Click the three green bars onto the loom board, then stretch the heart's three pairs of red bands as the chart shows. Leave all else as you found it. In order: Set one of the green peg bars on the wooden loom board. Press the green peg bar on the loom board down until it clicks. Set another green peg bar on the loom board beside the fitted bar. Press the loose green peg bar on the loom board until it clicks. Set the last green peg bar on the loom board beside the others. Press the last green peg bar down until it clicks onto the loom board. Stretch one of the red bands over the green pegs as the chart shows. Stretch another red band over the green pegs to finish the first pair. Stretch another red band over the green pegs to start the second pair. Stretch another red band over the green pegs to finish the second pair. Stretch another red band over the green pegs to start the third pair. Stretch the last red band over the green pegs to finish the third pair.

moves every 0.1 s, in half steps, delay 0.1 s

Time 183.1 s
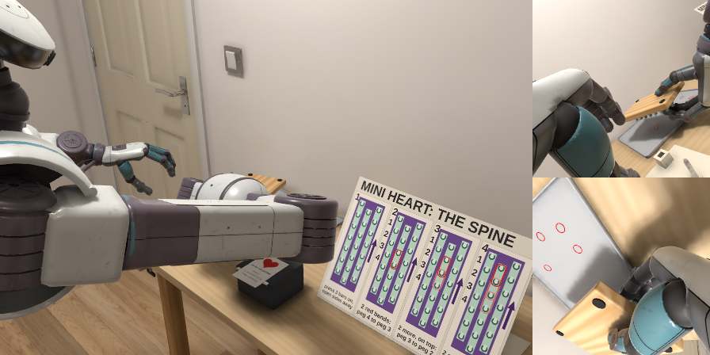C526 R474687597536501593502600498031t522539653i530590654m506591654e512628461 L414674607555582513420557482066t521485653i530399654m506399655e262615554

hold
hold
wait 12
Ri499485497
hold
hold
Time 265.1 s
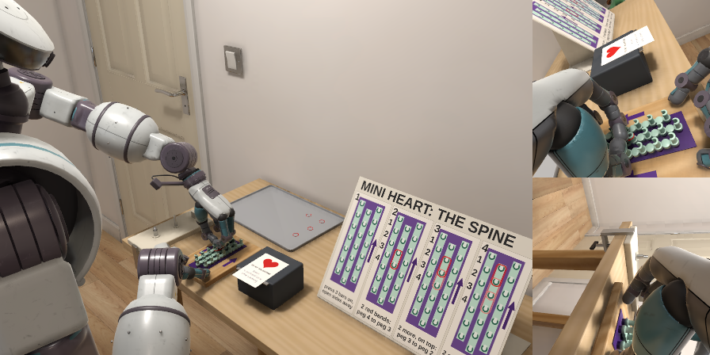C526 R443702539551562560428493569043t513515651i521603653m508555593e438707385 L459699558502600493415505552000t524451633i532438635m509445581e336604604

L500496483m500499498
L501498484
L501500485499500502500
L497502484
L496504486
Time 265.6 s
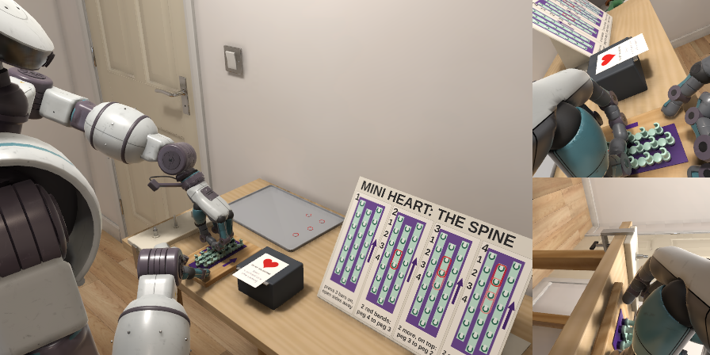C526 R443702539551562560428493569043t513515651i521603653m508555593e438707385 L459697553501600493415505552000t524451633i531438635m509444579e336604604

L495508490
L496510492
L497510497
L498510499
hold
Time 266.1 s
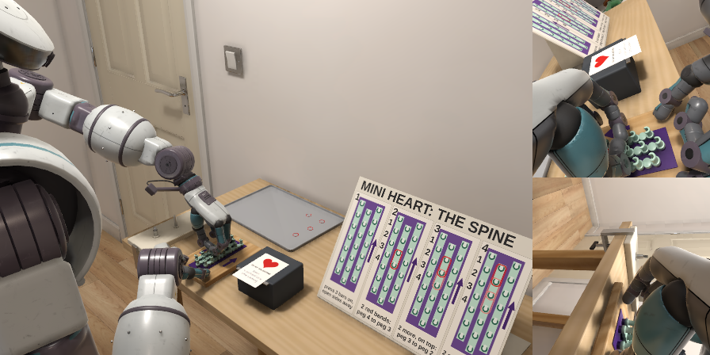C526 R443702539551562560428493569043t513515651i521603653m508555593e438707385 L458699551501600493415505552000t524451633i531438635m509444579e336605604

hold
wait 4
Ri505495500 L501500503
hold
hold
L501500503
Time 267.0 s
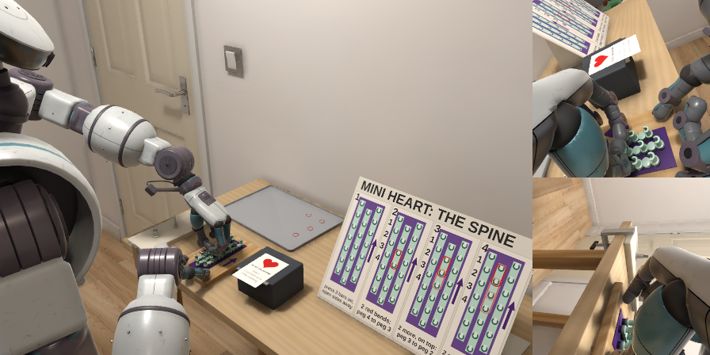C526 R443702539551562560428493569043t513515651i521603653m508555593e437707385 L457699551501600493415505552000t524451633i531438635m509444579e336605604

L504496506500502500500
L508494509
L511496512
L513500517
L514502520
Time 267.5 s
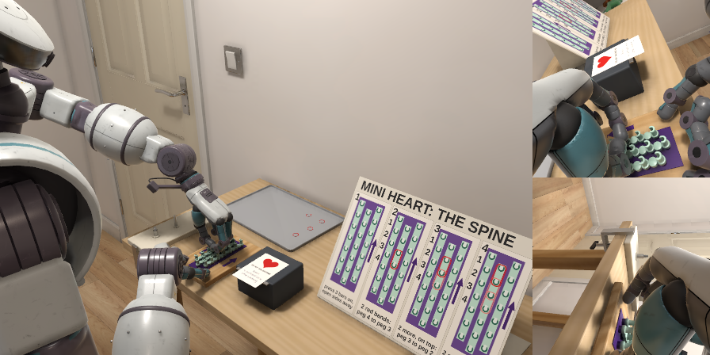C526 R443702539551562560428493569043t513515651i521603653m508555593e437707385 L459698552501600493415505552000t524451633i531438635m509444579e336604604

Ri505494501 L515502518
L515502518
L515502518e512496502
Rt511503502 L514502515e510496501
L514502513e510498501
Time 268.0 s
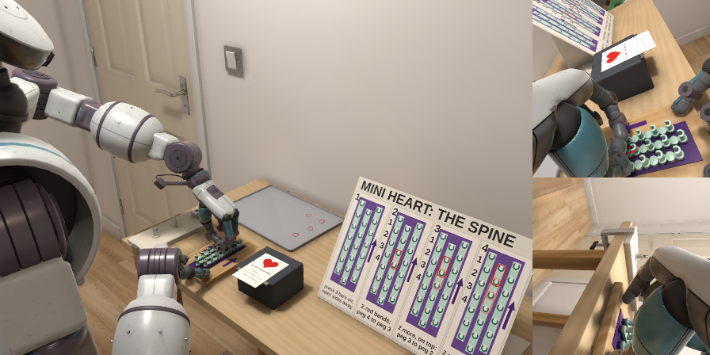C526 R443702539551562560428493569043t513515651i521603653m508555593e437707385 L463698556501600493415505552000t524451633i531438635m509444579e339604604

L513504513
L511498510
L510494508
Rt511502500 L504490506501500498500
L499488502
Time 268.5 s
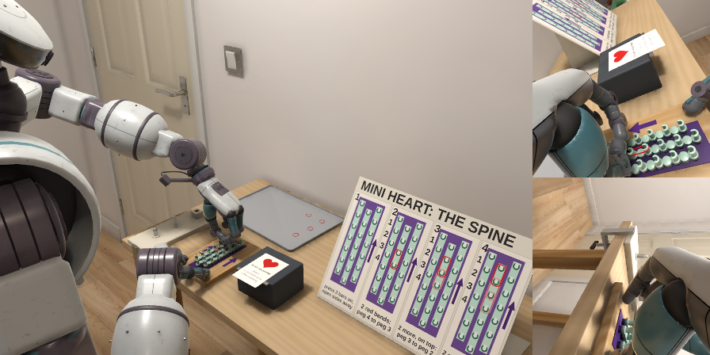C526 R443702539551562559428493569043t513516652i521603653m508555593e437707385 L465697558501600493415505552000t524451633i531438635m509444579e341604604

L499492502
hold
hold
Rt511502501
L507502515
Ri505495501 L523500544
